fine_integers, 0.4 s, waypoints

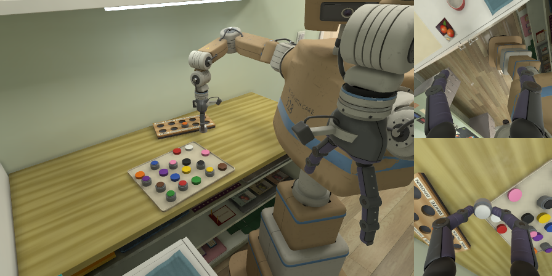R 323 -420 94, 0 1 -100, 19 98 1, 31, tips 0 -25 146, 0 23 146. L 225 341 370, 0 0 -100, 0 -100 0, 126, tips 0 75 146, 0 -74 147. Base. Camera 465 595 661, -13 -84 -52, -98 17 -3
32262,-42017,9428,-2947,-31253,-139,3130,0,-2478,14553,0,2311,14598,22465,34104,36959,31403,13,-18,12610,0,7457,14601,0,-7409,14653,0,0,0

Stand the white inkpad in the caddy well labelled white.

33441,-55603,8326,-2949,-31281,-22,1665,0,-661,13887,0,-170,13627,22439,34085,36992,31408,12,-10,12610,0,7458,14601,0,-7409,14653,1,1,-1
